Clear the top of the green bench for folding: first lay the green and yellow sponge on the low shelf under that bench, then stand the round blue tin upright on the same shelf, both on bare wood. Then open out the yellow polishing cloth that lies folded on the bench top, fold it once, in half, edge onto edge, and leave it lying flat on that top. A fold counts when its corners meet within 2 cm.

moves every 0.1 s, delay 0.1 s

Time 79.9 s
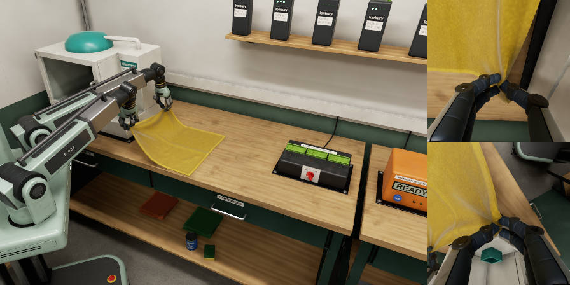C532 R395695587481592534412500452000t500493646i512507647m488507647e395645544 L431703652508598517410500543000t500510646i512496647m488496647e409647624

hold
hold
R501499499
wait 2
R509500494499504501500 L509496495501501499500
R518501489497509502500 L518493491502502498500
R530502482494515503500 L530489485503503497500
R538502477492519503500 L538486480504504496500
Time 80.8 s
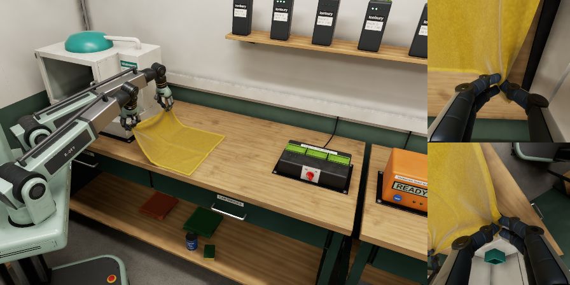C532 R398696585482592534410498456000t500493646i512507647m488507647e397645543 L434703651509598518410500544000t500510646i512496647m488496647e410647623

R544502474490522503500 L544485478504504496500
R547501473490523503500 L547484476505504495500
R548499473490524503500 L547485476505504495500
R549496473490525503500 L547487475505505495500i500525485
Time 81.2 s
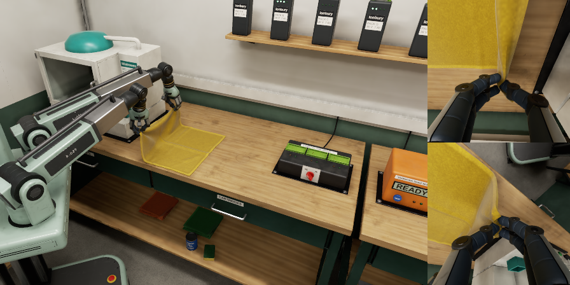C532 R412696577485595528403492478000t500493646i512506647m488507647e406644540 L447698645514597522412502548000t500510646i512496647m488496647e419644617

R548495474490525503500 L546490475506505495500
R548496474490525502500 L545494475506505495500
R546503475491525502500 L543502476506504495500
R544511476491525501500 L542511477506505495500
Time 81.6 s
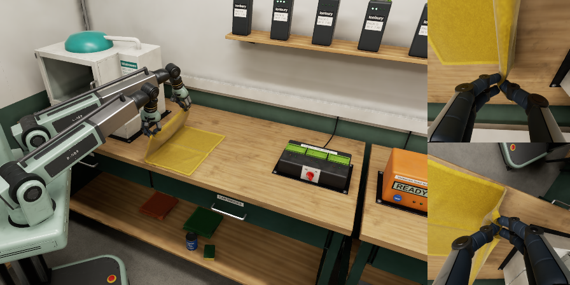C532 R427696570489597521401488506000t500493646i512506647m488507647e417642538 L462695638520594527415503552000t500510646i512496647m488496647e428642608

R541520478492525501500 L540521478506505495500
R540527478492525500500 L539527479506505495500
R539532479492526500500 L537531480506504495500
R539533479492526499500 L537534480506504496500
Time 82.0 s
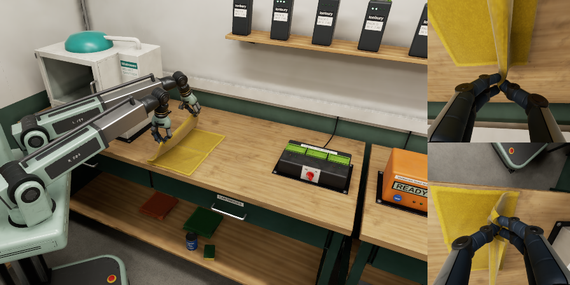C532 R441702563493599515406488533000t500493646i512506647m488507647e427645536 L475702631526591531418504557000t500510646i512496647m488496647e436648600

R538535480492526499500 L536535480507504495500
R538535480493525499500 L535536480507505495500
R535534481493523498500 L533534482507505496500
R532532482494520498500 L530532483506505496500
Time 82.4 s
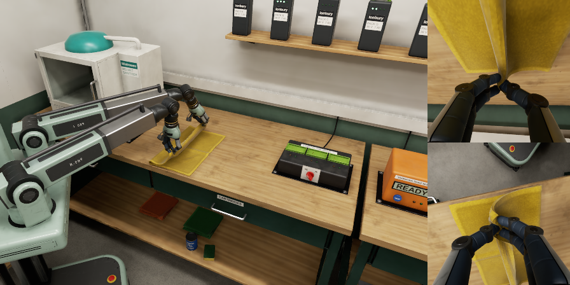C532 R454714556497600508421493560000t500493646i512505647m488507647e437656534 L487714625532587537421503561000t500510646i512496646m488496647e445662591

R527529485495516498500 L526530486506505497500
R523527487496512498500 L522527488506504497500
R518522489496509498500 L517522491505504498500
R513517492497506498500 L513517492504503498500
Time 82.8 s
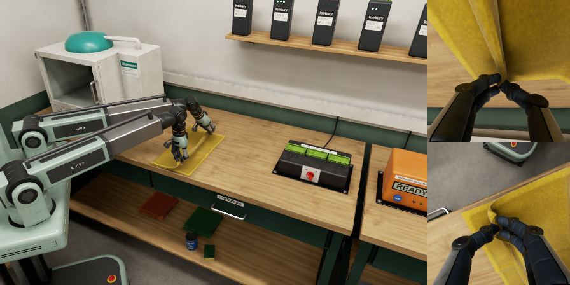C532 R462722552500600504430497571000t500493646i512505647m488507647e442662534 L494722621536584540423502564000t500510646i512496646m488496647e449670587

R508510495 L508510495
hold
R501501498 L501501500501501500500
hold
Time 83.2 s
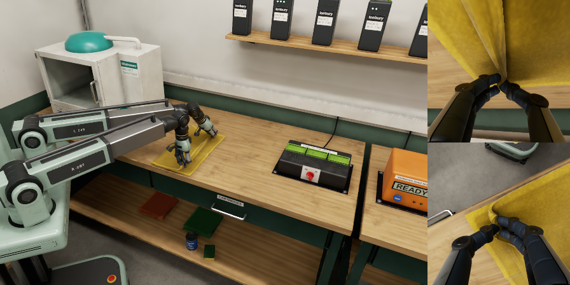C532 R465726551502600502433500574000t500493646i512505647m488507647e445665534 L497726619538583542425501566000t500510646i512496646m488496647e451674584

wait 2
L500499501
R500499498 L503499500500500499500
R502499497 L506499498501500497500
R504499497 L509499497501501495500
